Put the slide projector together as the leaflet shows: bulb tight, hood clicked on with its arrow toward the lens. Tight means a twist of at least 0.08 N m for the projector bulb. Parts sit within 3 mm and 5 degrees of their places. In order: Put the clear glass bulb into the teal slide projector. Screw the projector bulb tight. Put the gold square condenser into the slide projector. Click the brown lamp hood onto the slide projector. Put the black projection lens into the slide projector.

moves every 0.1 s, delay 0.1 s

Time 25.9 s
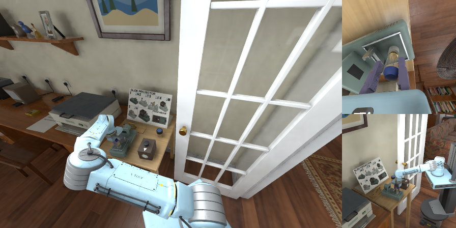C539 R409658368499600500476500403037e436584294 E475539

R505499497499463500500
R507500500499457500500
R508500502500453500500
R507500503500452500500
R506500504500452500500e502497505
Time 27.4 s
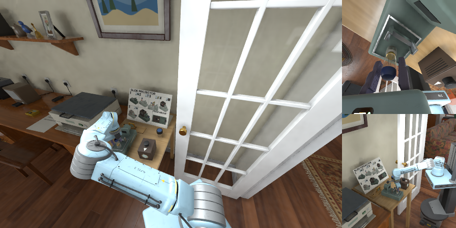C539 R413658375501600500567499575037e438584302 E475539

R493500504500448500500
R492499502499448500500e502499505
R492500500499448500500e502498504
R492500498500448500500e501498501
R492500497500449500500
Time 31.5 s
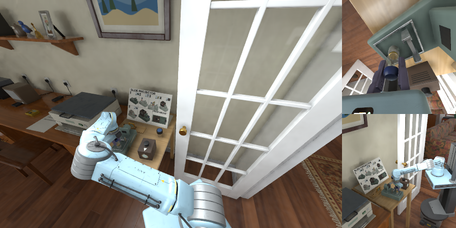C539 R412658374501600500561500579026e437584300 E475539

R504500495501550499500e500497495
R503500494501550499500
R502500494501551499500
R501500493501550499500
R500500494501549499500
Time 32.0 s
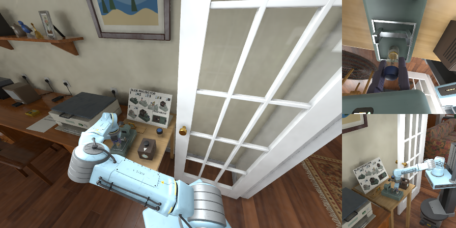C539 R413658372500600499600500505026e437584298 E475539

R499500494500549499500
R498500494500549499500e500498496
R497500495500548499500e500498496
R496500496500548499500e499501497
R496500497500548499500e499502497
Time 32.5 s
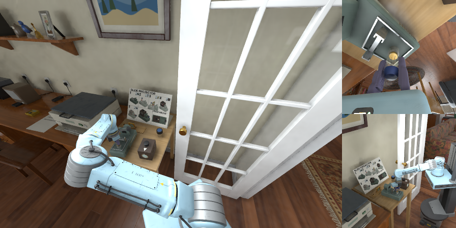C539 R412658369499600499564500423026e437584295 E475539

R495500498500549499500e499502498
R495500499500546499500e499502499
R496500499500538500500e499502499
R497500500500529500515e500501500
R499500500500515499511
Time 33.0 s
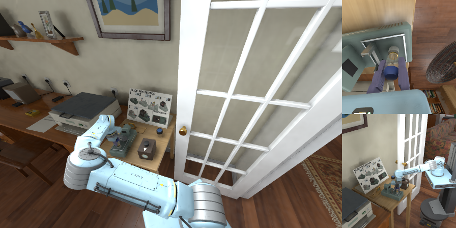C539 R409658368498600500479499402026e436585294 E475539

hold
R500500500500500500500
R500500499500496501500
R501500497500485500500
R503500495500473500500
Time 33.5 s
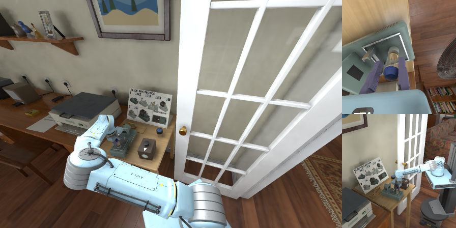C539 R409658368499600500473499404037e436585294 E475539

R505500497500463500500
R507500500500457500500
R507500502499453500500
R507500503499452500500e502497505
R507500505500451500500e503495506
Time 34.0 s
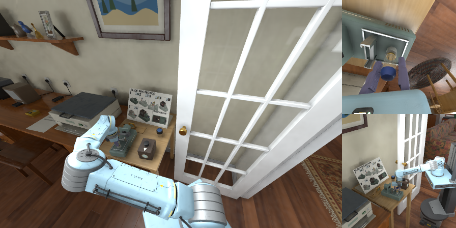C539 R412658368500600499549499413037e436584294 E475539

R506500506500451500500e502498506
R504500506499452500500
R502500507499451500500
R502500508499450501500
R500500508500450501500
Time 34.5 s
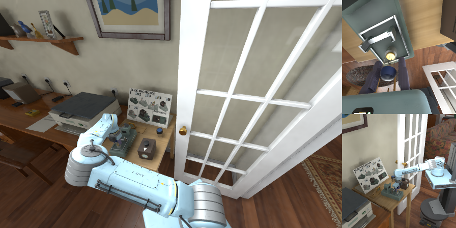C539 R415658371501600499599499487037e437583297 E475539

R498500508500449500500
R497500507500449500500e502499509
R496500507499448500500
R495500507499448500500
R493501505499447500500
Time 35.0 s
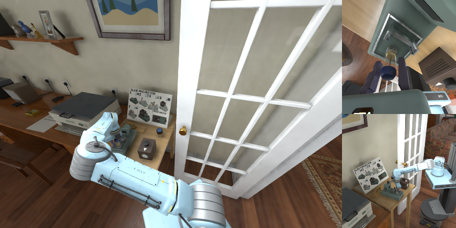C539 R413658375501600500574499567037e438584300 E475539

R492500503500447500500
R492500502500448500500
R492500500499447500500e501499503
R493500499499448500500e502497503
R492499497500449500500e501497500
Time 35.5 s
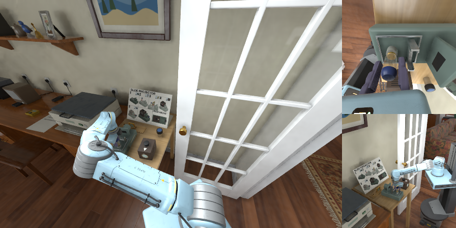C539 R409658376501600501474500596037e438585303 E475539

R493501495500450500500
R494500494499449500500
R496500493499449500500
R497500493500450500500
R498500493500452500497e501494496
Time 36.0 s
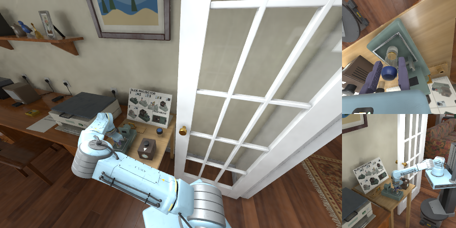C539 R406658373500600501406500534037e438584301 E475539

R499499494500458500500
R501500495500466500500
R501500496500479500500
R500500498500491500500
hold
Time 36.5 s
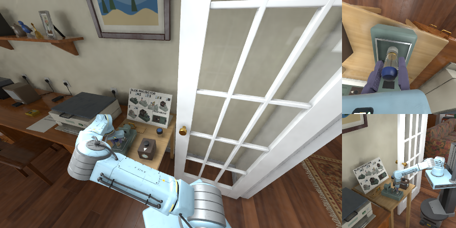C539 R406658371499600501403500474034e438581299 E475539

R500500500
hold
hold
R502500501500501500494
R503500502500500500489
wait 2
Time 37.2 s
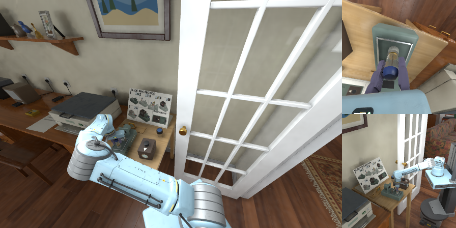C539 R407658371499600501404500474027e438581299 E475539

R500500500500501500492
hold
hold
R500500500500501500504
R500500502500511500500
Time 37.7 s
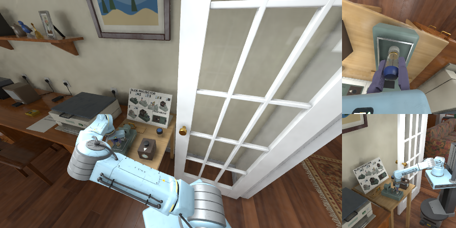C539 R407658371499600501403500474026e438581299 E475539

R500500503500524500500
R500500505500536500500
R501500506500545500500
R502500506500548500500
R503500506501549500500
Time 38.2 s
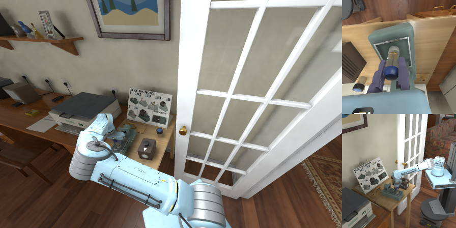C539 R407658373500600501403499524026e438583300 E475539

R504500505501550500500
R505500504501551500500
R506500504501550500500
R506500502500550500500e501499502
R507500501501551500500e501497500
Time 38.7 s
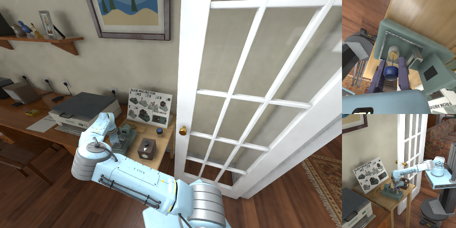C539 R409658375501600501462499593026e437586301 E475539

R507500500501551500500
R507500499501551500500
R506500498501551499500
R506500497501550499500
R505500496501551500500
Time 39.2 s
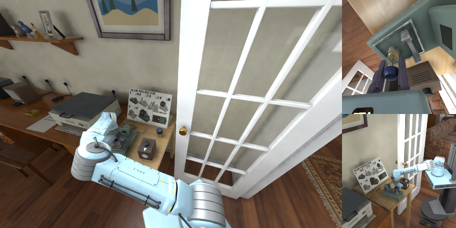C539 R412658374501600499563500578026e437585300 E475539

R504500495501551500500e500496495
R503500495501551499500
R502500494501550499500
R501500494501549499500
R500500494501549499500
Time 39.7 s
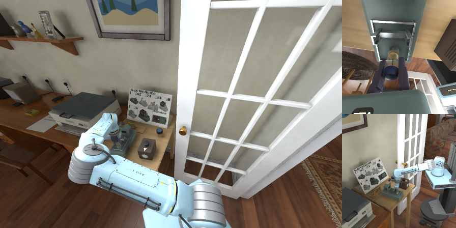C539 R413659372500600499600500494026e437585297 E475539

R499500495500549499500
R498500495500549499500
R497500496500548499500
R496500497500548499500e500499499
R496500497500548499500e500499499
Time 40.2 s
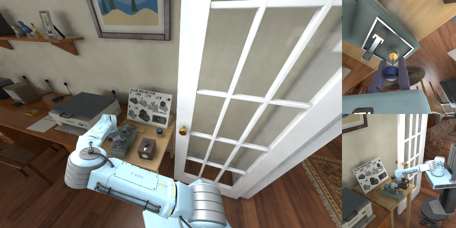C539 R412659369499600499556500417026e436585295 E475539

R496500498500545499500e500500499
R496500499500538499500
R497500500500532499500
R497500500500528500500
R498500501500525500500
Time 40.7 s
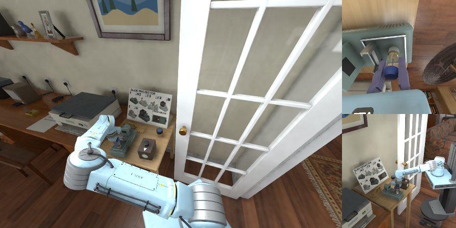C539 R409659369499600500486500401026e436585294 E475539

R498500501500521500500
R498500501500518500500
R499500501500514500500
R499500501500511500500
hold
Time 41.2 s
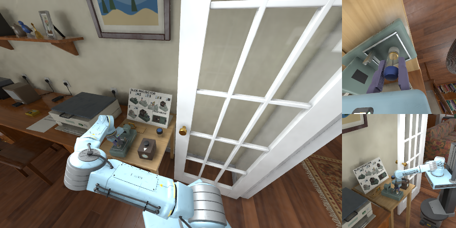C539 R409659369499600500456500410027e436586294 E475539

R499500501500503500500
hold
hold
R499500498500500500515
R498500496500500500511
